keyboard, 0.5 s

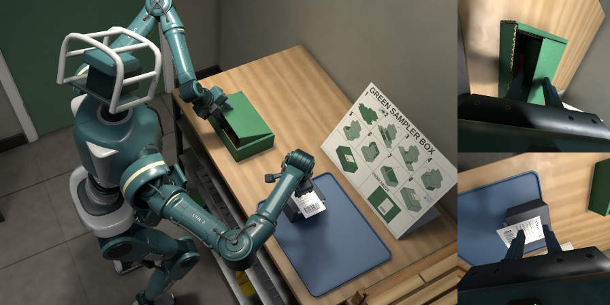R 243 1349 850, 6 97 23, -44 -19 88, 37. L 28 1383 1178, 53 79 29, 70 -61 38, 38. Base. Camera 1490, 2 81 59, 100 -3 0

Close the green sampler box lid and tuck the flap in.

R> d67 r2 s72 i11 q3 j10 L> a10 f7 s5 k9 j17 z15
